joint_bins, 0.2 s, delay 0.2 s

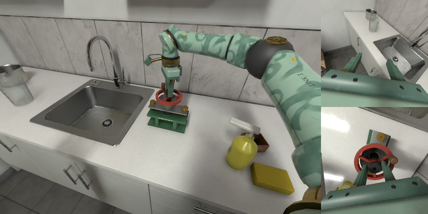R joints 110 39 -105 67 -113 107 -81, 587 -317 1073, 1 0 -100, 96 -28 1, 39. L joints 52 46 -25 129 67 -116 -96, 545 287 1170, 86 7 -50, 9 -100 1, 72. Torso joints 350. Base. Head -28 38. Camera 138 -40 1399, 70 -36 -62, -46 -89 0

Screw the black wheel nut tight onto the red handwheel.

131 128 122 130 134 123 46 90 128 128 128 128 128 128 128 166 128 128 128 128 128 128
